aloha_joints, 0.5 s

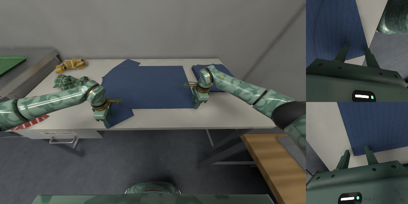R joints 75 39 -74 79 -141 104 -85, 561 -257 827, 0 1 -100, 100 1 0, 45. L joints 75 51 -83 109 -140 100 -62, 452 235 827, 0 0 -100, -100 -1 0, 50. Torso joints 287. Base. Head 0 50. Camera 164 0 1318, 64 0 -77, 0 -100 0
[1.303, 0.883, -1.450, 1.905, -2.437, 1.752, -1.081, 0.46, 1.303, 0.677, -1.295, 1.383, -2.459, 1.815, -1.484, 0.41, 0.287, 0.000, 0.000, 0.000, -0.001, 0.872]

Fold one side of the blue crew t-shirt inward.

[1.273, 0.868, -1.457, 1.876, -2.449, 1.718, -1.074, 0.46, 1.276, 0.661, -1.296, 1.348, -2.460, 1.776, -1.482, 0.41, 0.287, 0.000, 0.000, 0.000, -0.001, 0.872]
